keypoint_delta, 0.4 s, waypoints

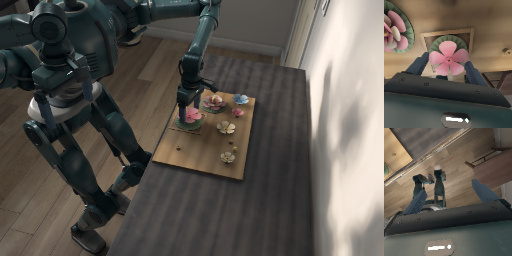R -256 500 611, 0 100 0, -49 0 -87, 110. L 33 778 955, 1 100 -1, -52 0 -85, 87. Base. Camera 832, 4 67 75, 100 -5 0

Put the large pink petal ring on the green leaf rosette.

L500509500503500504498500496
